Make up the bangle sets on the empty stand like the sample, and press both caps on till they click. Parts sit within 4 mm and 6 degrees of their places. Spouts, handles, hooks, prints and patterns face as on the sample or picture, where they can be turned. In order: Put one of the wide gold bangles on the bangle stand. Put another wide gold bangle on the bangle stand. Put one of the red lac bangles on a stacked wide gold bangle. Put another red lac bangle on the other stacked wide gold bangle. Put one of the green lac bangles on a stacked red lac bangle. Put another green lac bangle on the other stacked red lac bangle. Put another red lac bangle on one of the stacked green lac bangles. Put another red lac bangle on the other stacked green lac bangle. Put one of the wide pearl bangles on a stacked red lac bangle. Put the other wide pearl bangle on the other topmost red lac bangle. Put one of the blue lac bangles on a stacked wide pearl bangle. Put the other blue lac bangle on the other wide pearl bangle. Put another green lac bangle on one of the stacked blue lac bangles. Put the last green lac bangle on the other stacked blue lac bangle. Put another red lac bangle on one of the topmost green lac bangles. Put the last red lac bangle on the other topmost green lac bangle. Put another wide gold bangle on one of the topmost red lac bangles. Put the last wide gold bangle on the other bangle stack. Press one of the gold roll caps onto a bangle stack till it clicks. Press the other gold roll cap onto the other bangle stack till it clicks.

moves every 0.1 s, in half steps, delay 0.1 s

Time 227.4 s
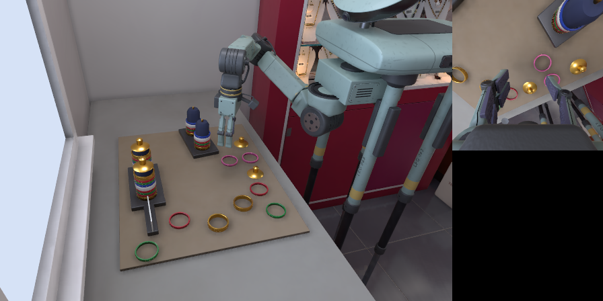C534 R509636468499600501527500596070e532590554

R563540415e430524431
R563540415e434520422
R565540414e433524410
R563538415e440522403
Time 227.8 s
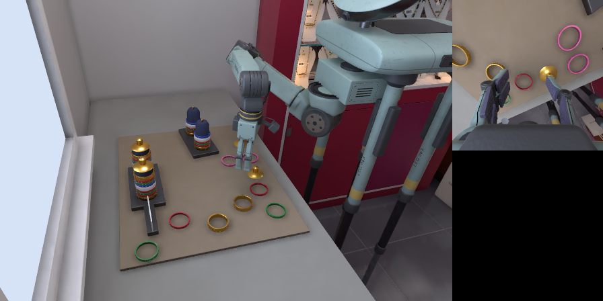C534 R523645450499600501527499596070e517594539

R561538415e453506400
R562540417e460512392
R559538422e462528392
R544536439
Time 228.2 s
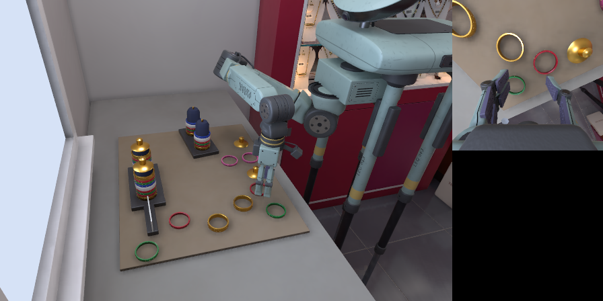C534 R536653431499600501527499596070e506596516

R525528464
R509514486
hold
hold
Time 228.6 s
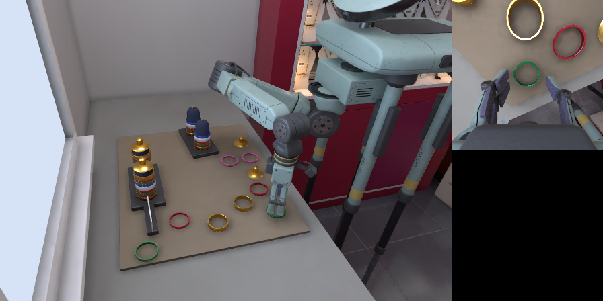C534 R543659422499600501527500596070e503599503

hold
R500520500
R498538500
R498532500
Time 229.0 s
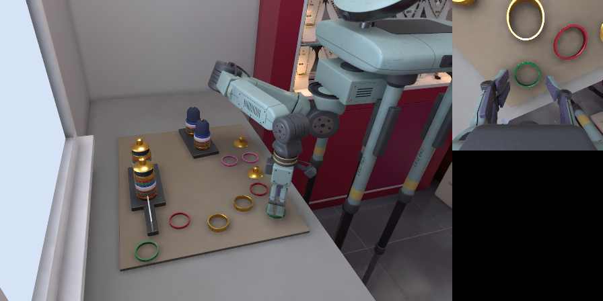C534 R543661422500600500527500596070e503600503

R500516500500500500479
R500508500
R500506500
hold
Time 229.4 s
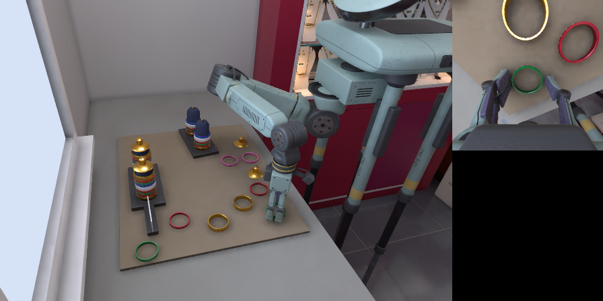C534 R543666422500600500527500596065e502602503

hold
hold
hold
R493472508
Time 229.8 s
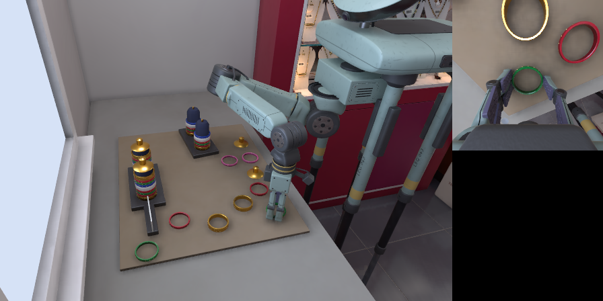C534 R543666422500600500527500596058e502602503

R486444519
R469440548500502500500
R453454574502504500500
R442462589502504500500
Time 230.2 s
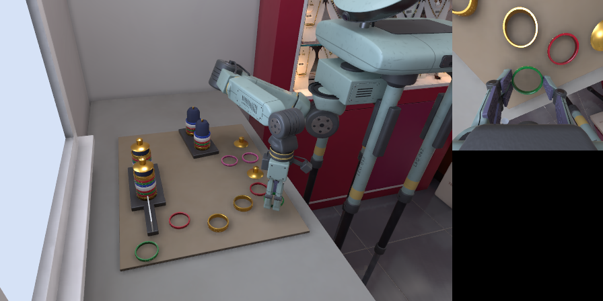C534 R539657427499600500527501596058e504600511

R442464589502504500500
R442464591502506500500
R442466589502506500500
R442466589502506500500e561488591
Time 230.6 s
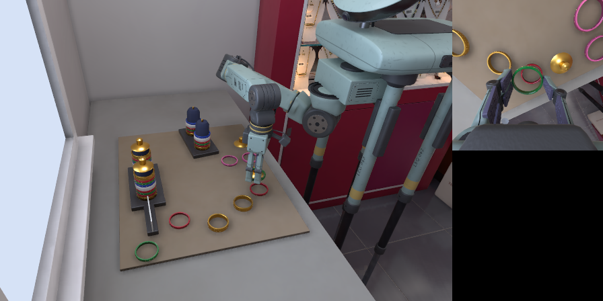C534 R527648447500600499531500595058e511603534

R440466589e570476587
R442464591502504502500e576470577
R443466586500506502500e567484565
R440464589500506502500e559496555
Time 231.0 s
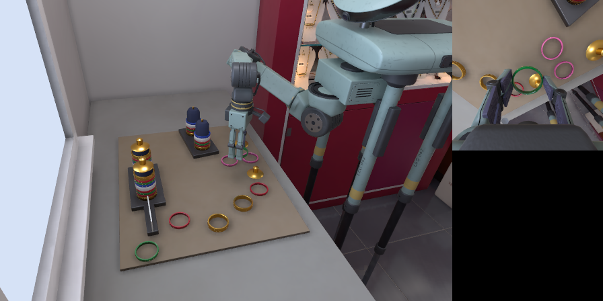C534 R514641465500600500534500594058e525601553

R442466589502504500500e559484544
R442466589502504500500e555482535
R442466589502506502500e545490529
R442478589502506502500e546484523
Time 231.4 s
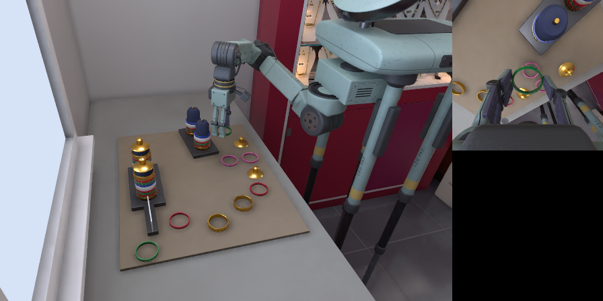C534 R503634483501600500537500593058e538598564

R438488591500506500500e541486520
R440494591500504502500
R438500591502504502500e515510513
R438502591502506502500e520488506
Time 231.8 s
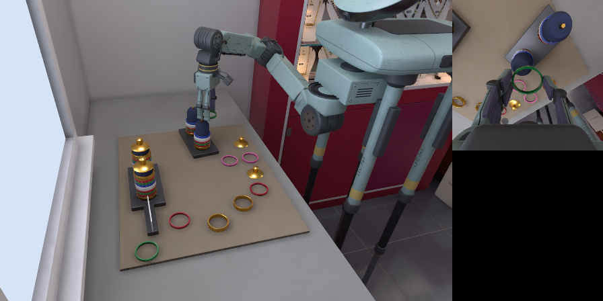C534 R490630502501600499541500591058e546597568

R441504587e517484502
R457508567500504502500
R472514541
R485510518
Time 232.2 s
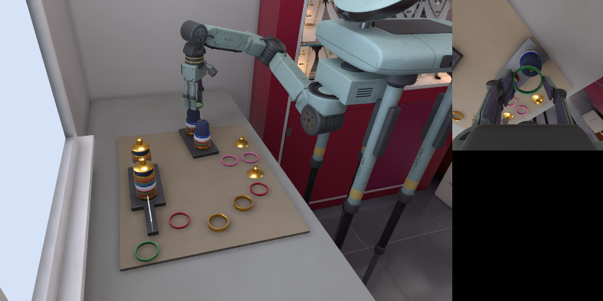C534 R476630523500600500545500590058e549596569

hold
hold
hold
R500514498
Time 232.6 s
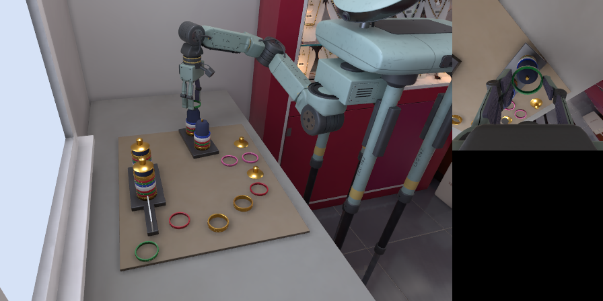C534 R474632525500600500545500589058e549597570

R500530498
R500540500
R500542500
R500546500
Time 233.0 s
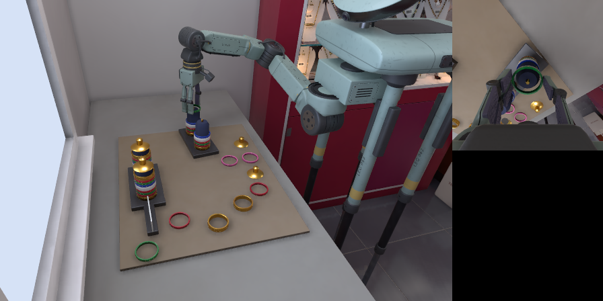C534 R474636525500600500545500589058e549600571

R500544500
R500532500
R500520500500500500511
hold
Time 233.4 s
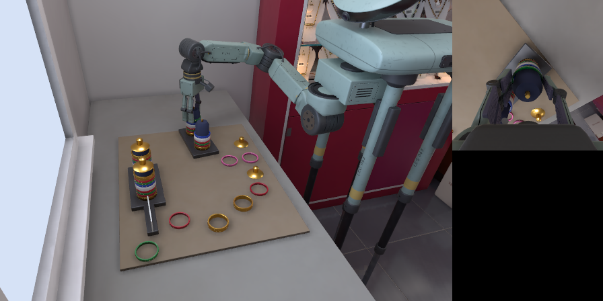C534 R474646525500600500545500589058e549604573

hold
hold
hold
hold
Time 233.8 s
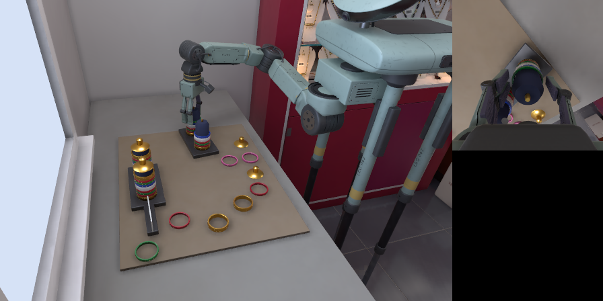C534 R474647525500600500545500589069e549605573

R500468500500502500500
R500434498500506500500
R499412488500506500500
R496410474500506500500
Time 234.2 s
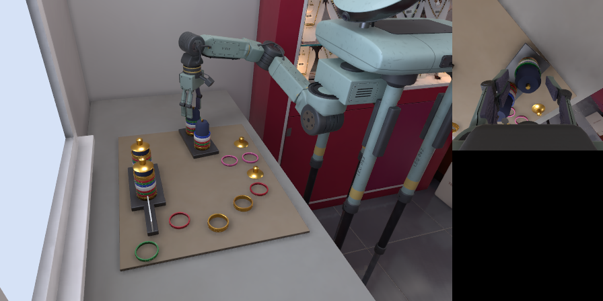C534 R474637525500600500547500588069e549601571

R491438441502506500500
R486470407502504500500
R485490393500504498500e448472450
R485494395500506500500
